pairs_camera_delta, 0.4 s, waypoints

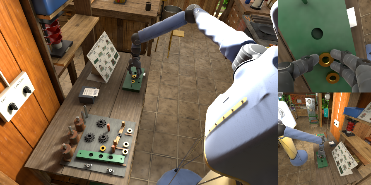R -45 -155 1601, -8 72 69, 85 41 -33, 24, tips 0 -23 176, 15 22 178, -15 24 179. Base. Camera 1116, 7 -68 -73

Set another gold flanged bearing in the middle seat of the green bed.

position x=+0 y=+1 z=+1 rotation rx=-0.1 ry=+0.0 rz=-0.1 grip=+4 thumb thumb_x=+0 thumb_y=-2 thumb_z=+0 index index_x=+0 index_y=+2 index_z=+0 middle middle_x=+0 middle_y=+2 middle_z=+0
